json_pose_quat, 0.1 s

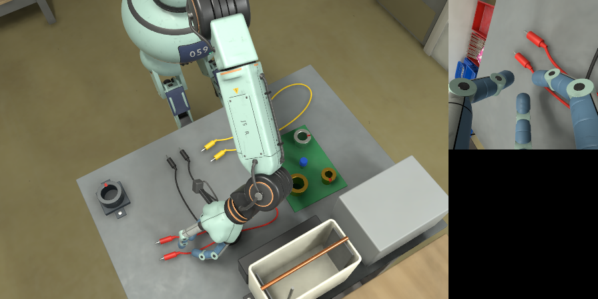R 579 -303 58, -15 -68 -72, 15 70 -70, 25, tips 0 -21 147, 18 10 147, -18 10 147. Base. Camera 901 -347 1028, -44 20 -87, 49 87 -5
{"arm": {"position": [0.579, -0.303, 0.058], "rotation": [0.041, -0.099, -0.921, 0.375], "gripper": 0.025, "thumb": [0.000, -0.021, 0.147], "index": [0.018, 0.010, 0.147], "middle": [-0.018, 0.010, 0.147]}, "base": [0.000, 0.000, 0.000]}

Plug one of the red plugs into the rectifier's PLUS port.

{"arm": {"position": [0.575, -0.312, 0.049], "gripper": 0.023, "thumb": [0.000, -0.020, 0.146], "index": [0.016, 0.009, 0.146], "middle": [-0.016, 0.009, 0.146]}}
